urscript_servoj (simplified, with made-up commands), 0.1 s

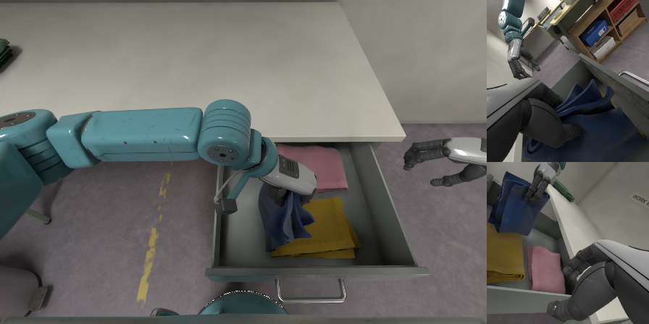R joints 42 97 -56 107 148 -39 -86, 418 -383 840, 13 20 -97, 52 82 24, 50, tips 15 15 125, 21 79 125, 4 80 125. L joints 78 17 -84 114 66 -58 4, 356 -90 831, 0 -5 -100, 2 100 -5, 3, tips 17 -37 124, 20 -57 125, 4 -54 124. Torso joints 215. Base. Head 0 57. Camera 177 0 1255, 54 0 -84, 0 -100 0
right: servoj([0.7253, 1.6897, -0.9760, 1.8698, 2.5836, -0.6830, -1.4939])
right: rq_move(123)
right: set_thumb([0.015, 0.015, 0.125])
right: set_index([0.021, 0.079, 0.125])
right: set_middle([0.004, 0.080, 0.125])
left: servoj([1.3654, 0.3001, -1.4727, 1.9898, 1.1512, -1.0094, 0.0693])
left: rq_move(247)
left: set_thumb([0.017, -0.037, 0.124])
left: set_index([0.020, -0.057, 0.125])
left: set_middle([0.004, -0.054, 0.124])
set_torso([0.215])
set_base([0.000, 0.000, 0.0000])
set_head([0.0001, 0.9985])

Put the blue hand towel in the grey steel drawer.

right: servoj([0.7255, 1.6896, -0.9765, 1.8694, 2.5851, -0.6832, -1.4954])
right: rq_move(122)
right: set_thumb([0.015, 0.014, 0.125])
left: servoj([1.3501, 0.2387, -1.4981, 1.9289, 1.1101, -1.0086, 0.0765])
left: rq_move(255)
left: set_thumb([0.019, -0.068, 0.109])
left: set_index([0.020, -0.036, 0.116])
left: set_middle([0.005, -0.046, 0.120])
